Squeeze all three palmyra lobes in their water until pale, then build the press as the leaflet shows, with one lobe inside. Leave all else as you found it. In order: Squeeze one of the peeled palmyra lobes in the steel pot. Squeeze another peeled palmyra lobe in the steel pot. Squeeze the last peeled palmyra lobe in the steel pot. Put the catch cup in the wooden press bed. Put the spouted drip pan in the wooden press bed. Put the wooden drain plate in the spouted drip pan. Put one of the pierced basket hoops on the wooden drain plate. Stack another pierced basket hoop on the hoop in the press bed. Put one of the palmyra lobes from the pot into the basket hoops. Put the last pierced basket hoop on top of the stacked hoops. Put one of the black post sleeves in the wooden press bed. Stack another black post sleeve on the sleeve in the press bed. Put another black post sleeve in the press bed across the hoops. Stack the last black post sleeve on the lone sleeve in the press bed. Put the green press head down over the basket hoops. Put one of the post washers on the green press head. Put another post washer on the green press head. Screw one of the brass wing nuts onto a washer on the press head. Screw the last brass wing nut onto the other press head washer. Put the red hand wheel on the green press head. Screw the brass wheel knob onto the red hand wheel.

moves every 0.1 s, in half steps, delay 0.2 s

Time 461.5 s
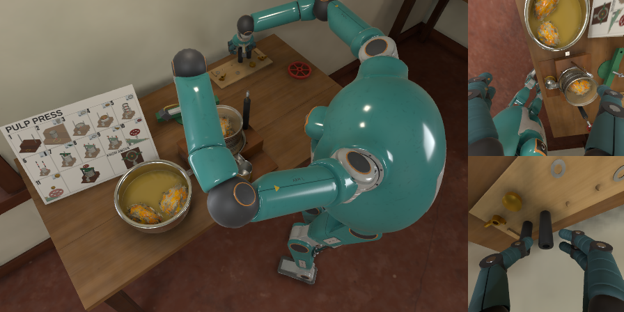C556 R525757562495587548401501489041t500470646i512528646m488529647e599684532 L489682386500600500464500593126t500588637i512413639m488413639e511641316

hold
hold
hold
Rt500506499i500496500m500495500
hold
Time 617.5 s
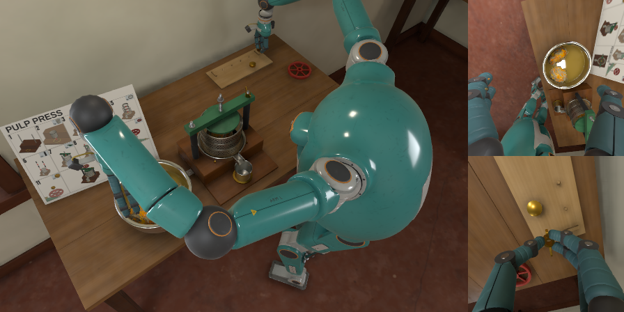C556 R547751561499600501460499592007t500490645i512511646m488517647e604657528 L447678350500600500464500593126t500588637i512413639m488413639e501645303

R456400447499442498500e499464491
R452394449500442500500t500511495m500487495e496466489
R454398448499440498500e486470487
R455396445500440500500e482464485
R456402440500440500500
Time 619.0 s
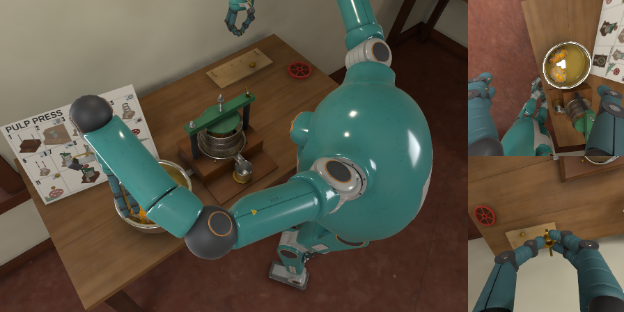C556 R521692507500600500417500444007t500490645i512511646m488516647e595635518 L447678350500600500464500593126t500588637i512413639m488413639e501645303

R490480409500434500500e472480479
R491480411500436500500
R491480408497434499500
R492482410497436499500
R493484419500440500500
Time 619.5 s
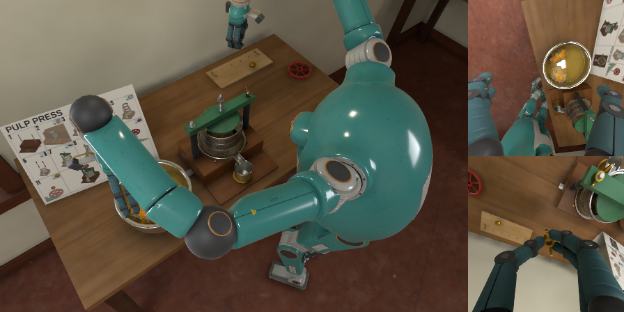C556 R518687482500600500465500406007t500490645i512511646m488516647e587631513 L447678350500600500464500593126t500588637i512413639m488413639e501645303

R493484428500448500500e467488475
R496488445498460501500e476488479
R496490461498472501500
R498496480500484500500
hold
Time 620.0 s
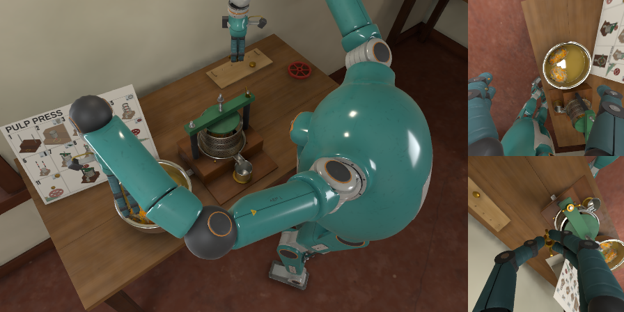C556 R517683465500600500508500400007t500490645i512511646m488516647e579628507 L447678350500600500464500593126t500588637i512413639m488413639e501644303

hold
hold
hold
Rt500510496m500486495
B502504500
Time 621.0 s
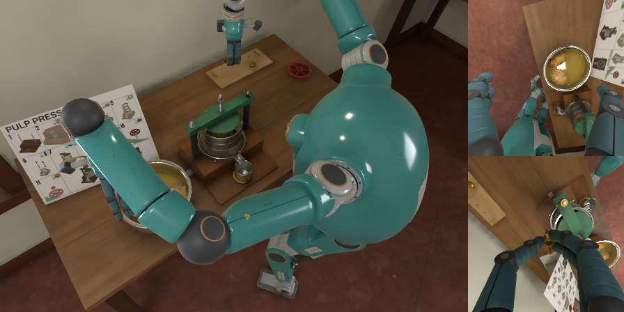C556 R510683460500600500510500401007t500490645i512511646m488516647e571628502 L440678345500600500464500593126t500588637i512413639m488413639e494644298

B516528501
B514523501
B509515501
B504507501
hold
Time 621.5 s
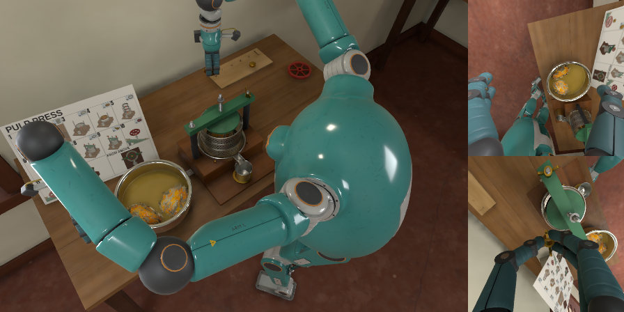C556 R496683449500600500511500401007t500490645i512511646m488516647e558628492 L427679334500600500463500593126t500588637i512413639m488413639e482644288

hold
hold
R497500499
hold
hold
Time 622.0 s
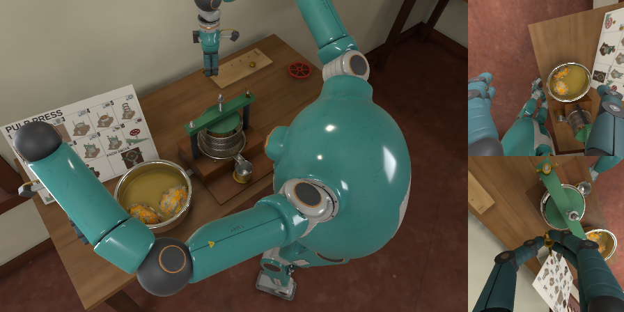C556 R496683450500600500511500401007t500490645i512511646m488516647e558628492 L428678334500600500463500593126t500588637i512413639m488413639e482644288

hold
Rt500511495i500495498m500486494
hold
hold
hold
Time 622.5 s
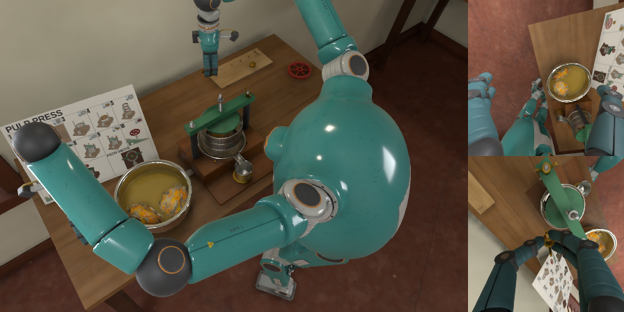C556 R496683450500600500511500401007t500490645i512511646m488516646e558628492 L428678334500600500463500593126t500588637i512413639m488413639e482644288

hold
hold
hold
hold
hold
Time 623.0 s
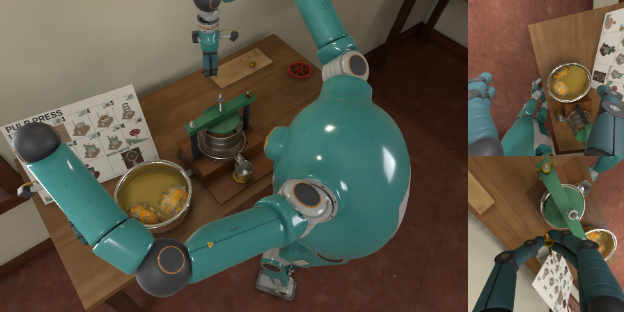C556 R496683450500600500511500401007t500490645i512511646m488516646e558628492 L427678334500600500463500593126t500588637i512413639m488413639e482644288

hold
hold
hold
hold
hold
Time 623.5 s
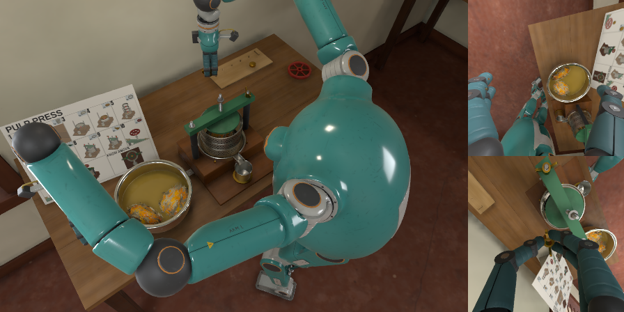C556 R496683450500600500511500401007t500490645i512511646m488516646e558628492 L427678334500600500463500593126t500588637i512413639m488413639e482644288

hold
hold
hold
hold
hold
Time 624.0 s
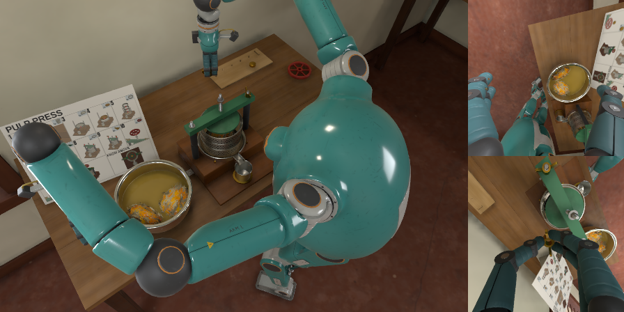C556 R496683450500600500511500401007t500490645i512511646m488516646e558628492 L427678334500600500463500593126t500588637i512413639m488413639e482644288

hold
hold
hold
hold
hold
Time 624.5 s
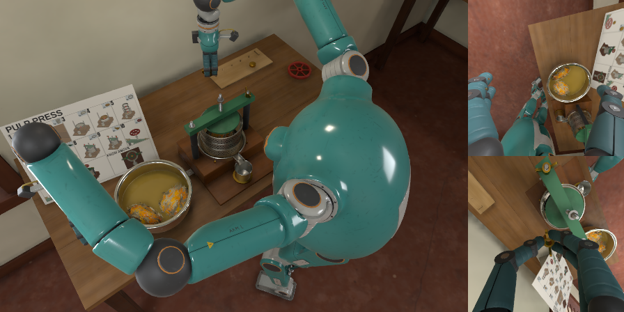C556 R496683450500600500511500401007t500490645i512511646m488516646e558628492 L427678334500600500463500593126t500588637i512413639m488413639e482644288

hold
hold
hold
hold
hold
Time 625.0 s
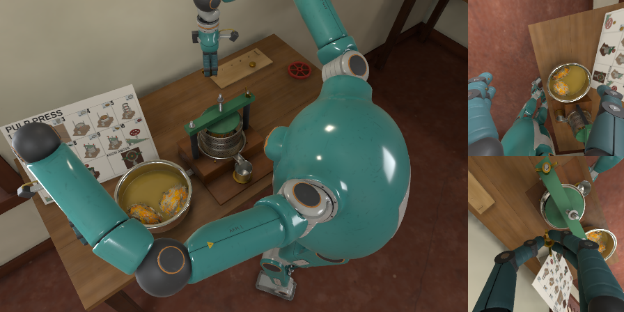C556 R496683450500600500511500401007t500490645i512511646m488516646e558628492 L427678334500600500463500593126t500588637i512413639m488413639e482644288

hold
hold
hold
hold
hold
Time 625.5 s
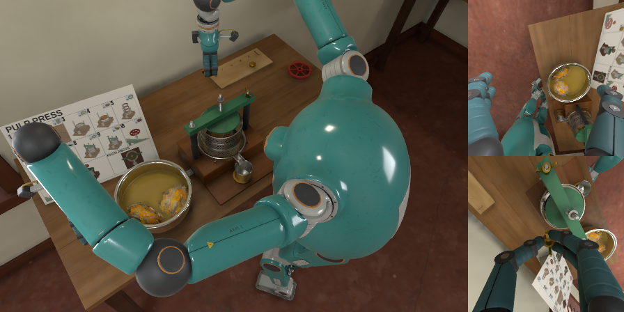C556 R496683450500600500511500401007t500490645i512511646m488516646e558628492 L427678334500600500463500593126t500588637i512413639m488413639e482644288

R486506483
R471512461
R455518440
R443522427e432502444
R435526417e427502431
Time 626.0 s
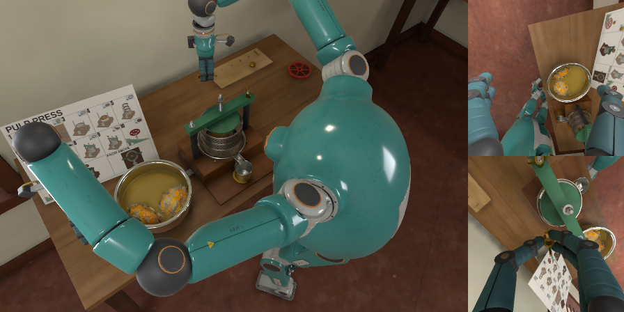C556 R491686442500600500511500401007t500490645i512511646m488516646e550629487 L428678334500600500463500593126t500588637i512413639m488413639e482644288

R437526416
R444524424498502501500
R450520436
R462516453
R474510466500500500500e477506463
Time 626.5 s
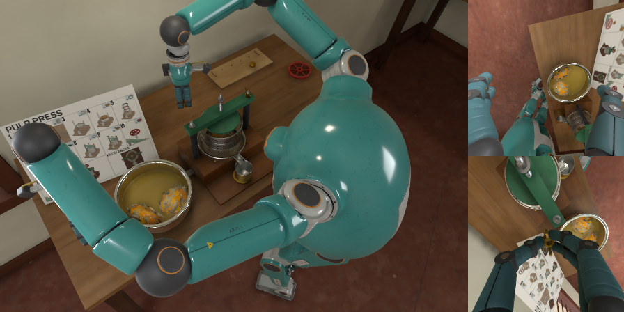C556 R475692422500600500510500401007t500490645i512511646m488516646e533632470 L427678334500600500463500593126t500588637i512413639m488413639e482644288

R488504482
hold
hold
Ri500496499m500486494
hold
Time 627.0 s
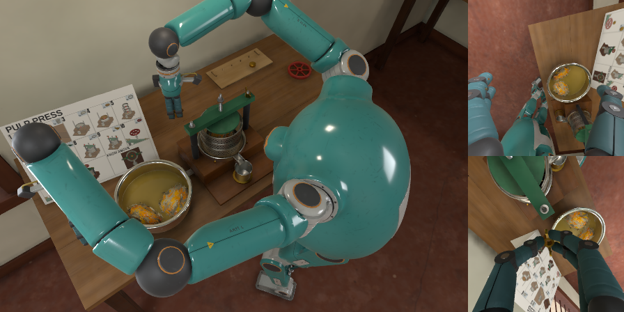C556 R471693417500600500510500401007t500490645i512511646m488516646e529633464 L428678334500600500463500593126t500588637i512413639m488413639e482644288

hold
hold
hold
hold
hold
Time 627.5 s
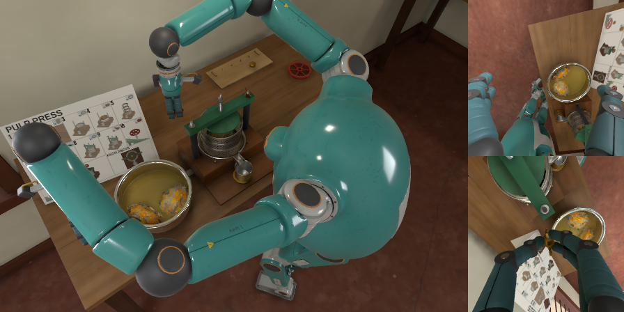C556 R471693417500600500510500401007t500490645i512511646m488516646e529633464 L427678334500600500463500593126t500588637i512413639m488413639e482644288

hold
hold
hold
hold
hold
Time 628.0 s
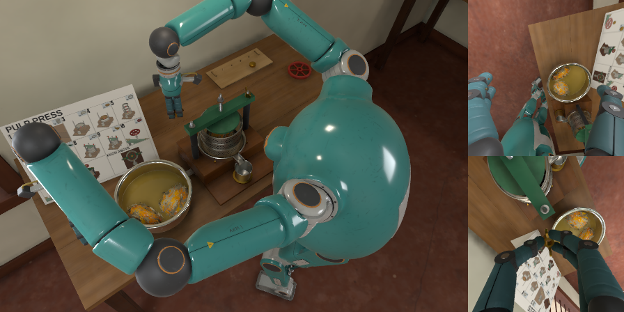C556 R471693417500600500510500401007t500490645i512511646m488516646e529633464 L427678334500600500463500593126t500588637i512413639m488413639e482644288

hold
hold
hold
hold
hold
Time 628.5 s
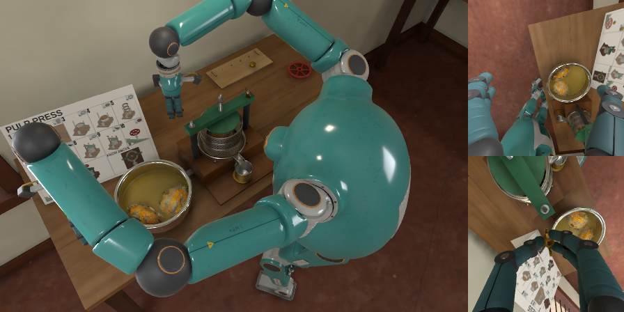C556 R471693417500600500510500401007t500490645i512511646m488516646e529633464 L427678334500600500463500593126t500588637i512413639m488413639e482644288

hold
hold
hold
hold
hold
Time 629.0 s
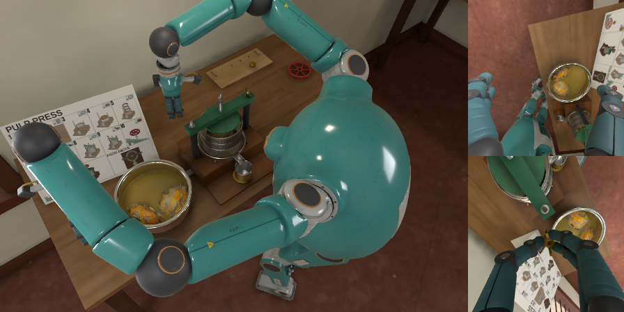C556 R471693417500600500510500401007t500490645i512511646m488516646e529633464 L427678334500600500463500593126t500588637i512413639m488413639e482644288

hold
hold
hold
hold
hold
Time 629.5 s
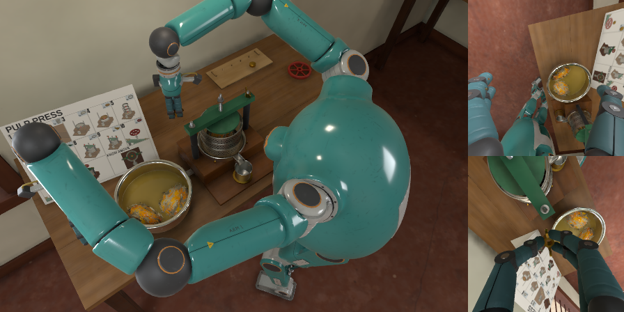C556 R471693417500600500510500401007t500490645i512511646m488516646e530633464 L427678334500600500463500593126t500588637i512413639m488413639e482644288

hold
hold
hold
hold
hold
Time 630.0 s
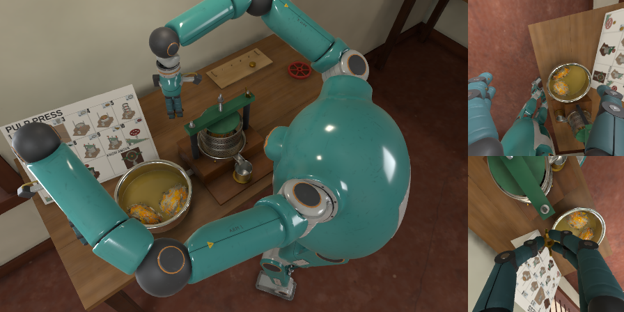C556 R471693417500600500510500401007t500490645i512511646m488516646e530633464 L427678334500600500463500593126t500588637i512413639m488413639e482644288

hold
hold
hold
hold
hold
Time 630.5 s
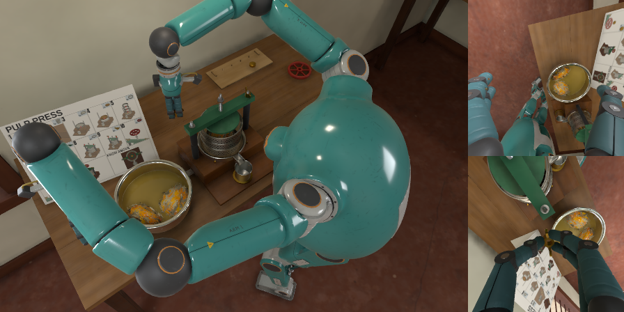C556 R471693417500600500510500401007t500490645i512511646m488516646e530633464 L427678334500600500463500593126t500588637i512413639m488413639e482644288

hold
hold
hold
hold
hold
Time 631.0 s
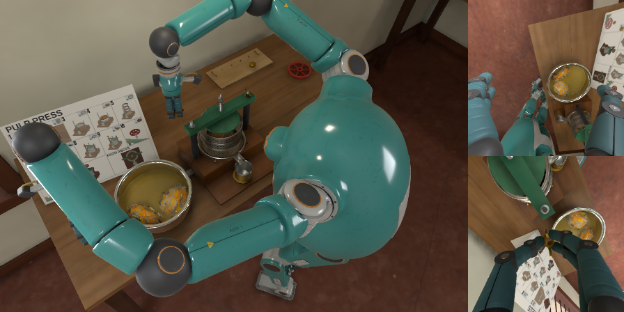C556 R471693417500600500510500401007t500490645i512511646m488516646e529633464 L427678334500600500463500593126t500588637i512413639m488413639e482644288

hold
hold
hold
hold
hold
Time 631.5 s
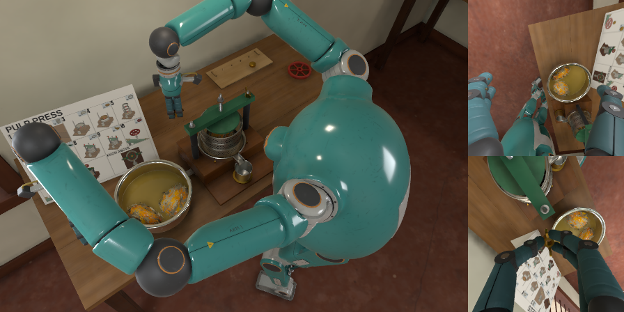C556 R471693417500600500510500401007t500490645i512511646m488516646e530633464 L427678334500600500463500593126t500588637i512413639m488413639e482644288

hold
hold
hold
hold
hold
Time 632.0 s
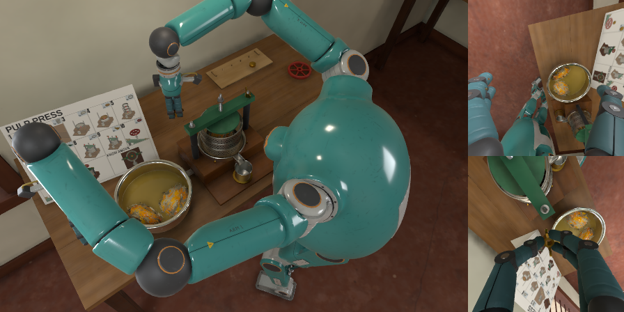C556 R471693417500600500510500401007t500490645i512511646m488516646e529633464 L427678334500600500463500593126t500588637i512413639m488413639e482644288

hold
hold
hold
hold
hold
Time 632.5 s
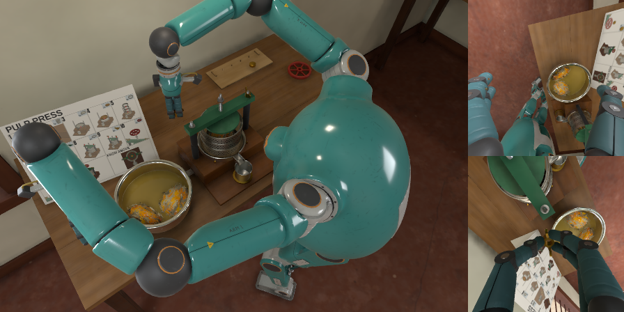C556 R471693417500600500510500401007t500490645i512511646m488516646e530633464 L427678334500600500463500593126t500588637i512413639m488413639e482644288

hold
R503502501
R518512504
R536522507
R544526510
